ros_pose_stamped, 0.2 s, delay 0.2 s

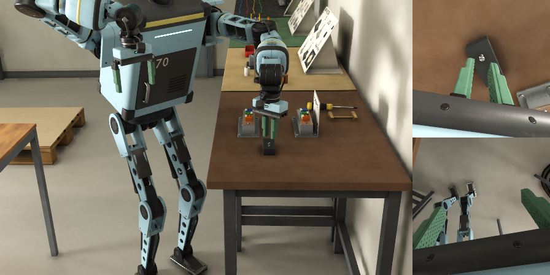R 381 -322 278, 0 0 -100, 0 -100 0, 110. L 605 47 69, 0 0 -100, -99 -15 0, 22. Base. Camera 1716 -1111 758, -72 57 -40, 63 77 -3
right_pose: {position: {x: 0.3806, y: -0.3220, z: 0.2781}, orientation: {x: 1.000, y: 0.000, z: 0.000, w: 0.000}}
right_gripper: {position: 0.1100}
left_pose: {position: {x: 0.6053, y: 0.0469, z: 0.0695}, orientation: {x: -0.758, y: 0.653, z: 0.001, w: 0.001}}
left_gripper: {position: 0.0215}
base: {forward: 0.0000, left: 0.0000, turn_left: 0.000}

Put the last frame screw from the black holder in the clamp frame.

right_pose: {position: {x: 0.3804, y: -0.3220, z: 0.2781}, orientation: {x: 1.000, y: 0.000, z: 0.000, w: 0.000}}
left_pose: {position: {x: 0.6042, y: 0.0460, z: 0.0609}, orientation: {x: -0.757, y: 0.653, z: 0.002, w: 0.003}}
base: {forward: 0.0001, left: -0.0002, turn_left: 0.000}
